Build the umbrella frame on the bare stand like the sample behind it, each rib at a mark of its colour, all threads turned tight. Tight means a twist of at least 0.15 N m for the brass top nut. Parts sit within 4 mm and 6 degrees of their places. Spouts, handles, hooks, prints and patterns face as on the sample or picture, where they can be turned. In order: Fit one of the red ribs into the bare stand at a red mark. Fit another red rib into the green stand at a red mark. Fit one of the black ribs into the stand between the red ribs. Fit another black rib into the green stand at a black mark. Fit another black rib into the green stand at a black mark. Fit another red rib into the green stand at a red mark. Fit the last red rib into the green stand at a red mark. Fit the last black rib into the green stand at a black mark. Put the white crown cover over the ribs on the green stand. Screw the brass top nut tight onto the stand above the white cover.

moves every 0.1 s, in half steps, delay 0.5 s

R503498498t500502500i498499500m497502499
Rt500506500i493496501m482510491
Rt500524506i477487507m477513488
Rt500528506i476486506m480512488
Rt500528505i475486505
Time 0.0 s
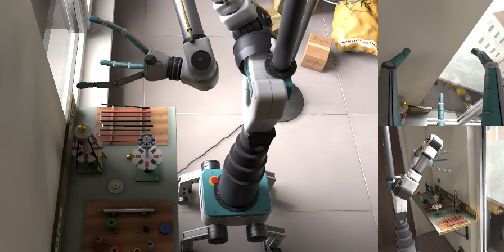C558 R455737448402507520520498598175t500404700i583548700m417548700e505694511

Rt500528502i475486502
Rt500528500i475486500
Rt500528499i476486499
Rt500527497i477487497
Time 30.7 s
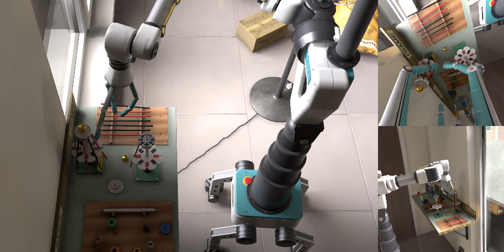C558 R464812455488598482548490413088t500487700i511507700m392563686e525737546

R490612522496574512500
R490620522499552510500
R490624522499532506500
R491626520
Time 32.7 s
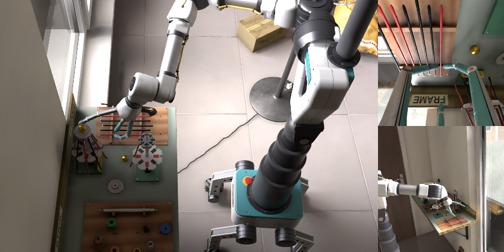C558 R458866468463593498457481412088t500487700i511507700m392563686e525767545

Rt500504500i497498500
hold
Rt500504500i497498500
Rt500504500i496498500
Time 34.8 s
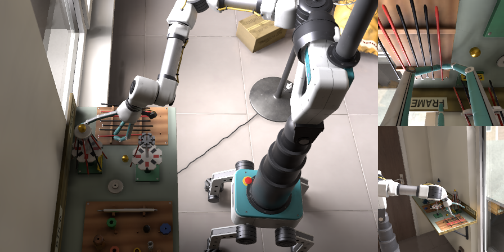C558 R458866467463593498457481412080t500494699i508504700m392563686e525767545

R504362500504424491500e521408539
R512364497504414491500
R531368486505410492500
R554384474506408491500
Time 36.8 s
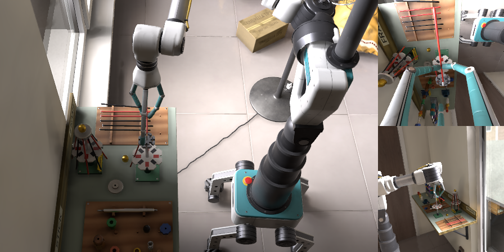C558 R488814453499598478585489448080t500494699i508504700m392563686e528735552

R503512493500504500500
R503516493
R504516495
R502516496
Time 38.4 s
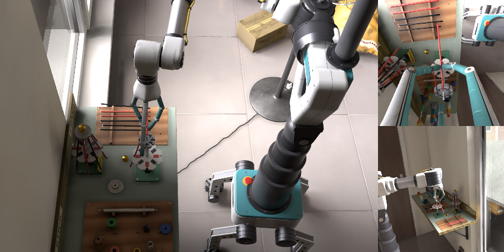C558 R488828450499598478584489446080t500494699i508504700m392563686e525743549

hold
hold
hold
Rt500498499i503502500
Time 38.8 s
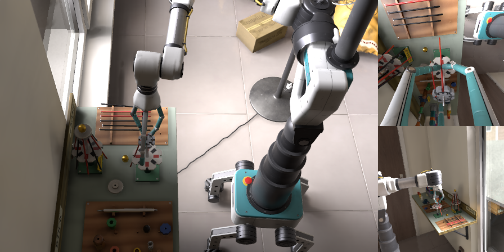C558 R488833445499598478584489446080t500494699i507505700m392563686e523745544

Ri504502500
Rt500498499
Rt500496500
R502498499t500495501
Rt500495501
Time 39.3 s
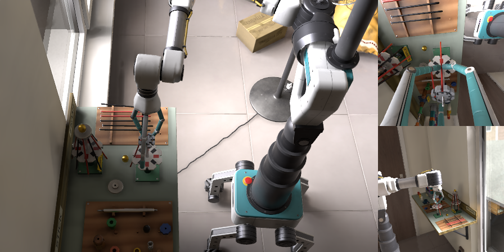C558 R488833444499597478584489446080t500494699i507505700m392563686e523745544

hold
hold
hold
R502488503
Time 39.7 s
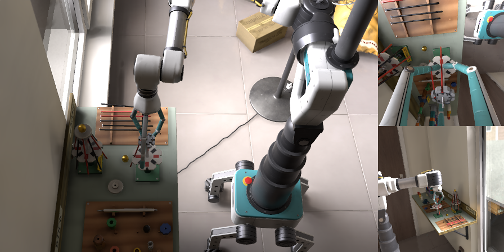C558 R488834444499598478584489446085t500490698i511507700m392563686e523745544

R501480509500502500500
R501478521500506500500
R502484527500512500500
R504492526497530499500
R504496518496550500500
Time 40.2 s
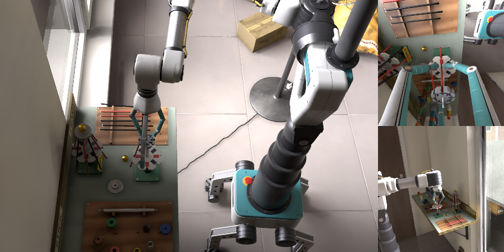C558 R488834444499598478584489446088t500487699i511507700m392563686e523745544

R502498511494570501500e514498531
R498498508493584504500
R480498517491592505500
R459502532493594507500
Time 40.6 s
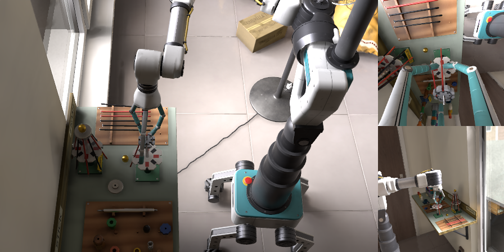C558 R488831448498597478581489443088t500487699i511507700m392563686e525744548

R430512555493596507500
R409528570494594509500
R397558577495594510500e504544510
R396584576496588509500
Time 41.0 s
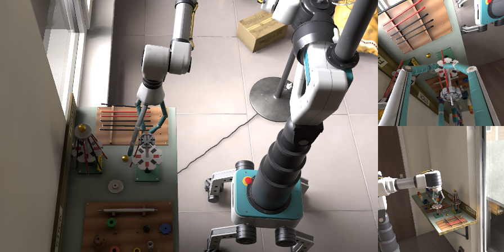C558 R487831451487597478552487415088t500487699i511507700m392563686e527744552

R414606562498574508500
R435616547500556507500
R465612526499534506500
R484598512500516504500e499560484
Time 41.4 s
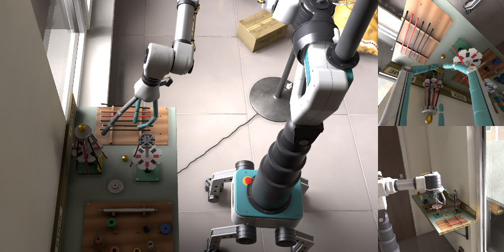C558 R474834461472595485500484401088t500487699i511507700m392563686e528749555

R497570502e501540490
R500542500e500522493
hold
hold
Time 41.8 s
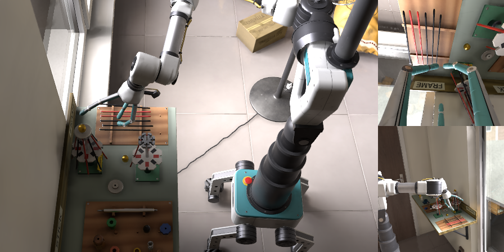C558 R459852472465594497460482410088t500487699i511507700m392563686e527761552

hold
R503498498
hold
hold
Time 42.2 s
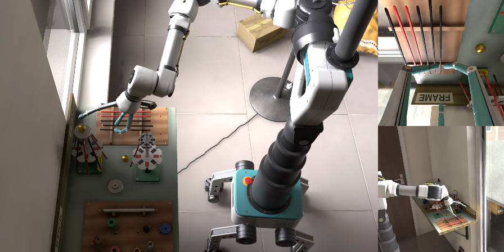C558 R457864473464593499457482412088t500487699i511507700m392563686e527767550

R502506499500502500500
R503512498
R502516496500502500500
R503514493
R502512492
R502508492
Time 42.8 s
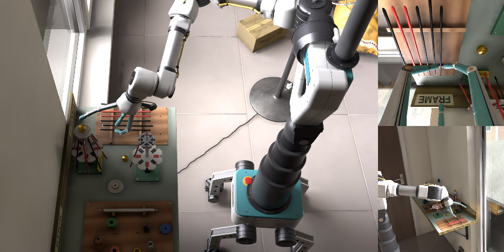C558 R458864473463593499457482412088t500487699i511507700m392563686e527767550

R503504493
hold
hold
R501498497
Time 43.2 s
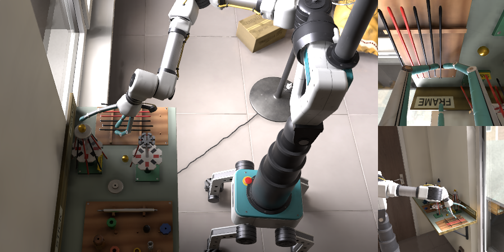C558 R458867473463593499456482412088t500487699i511507700m392563686e527769549

hold
hold
Rt500502501i496497500
hold
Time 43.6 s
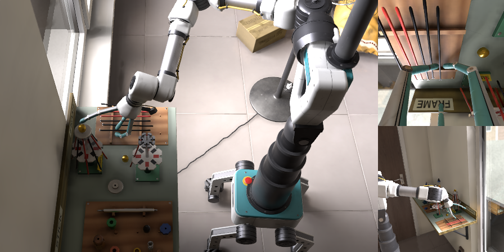C558 R458868472463593499456482412088t500487699i511507700m392563686e527769548

Rt500503501i496497500
Rt500505499i497498499
Rt500505499
Rt500505499i498499499
Rt500505499i497498499
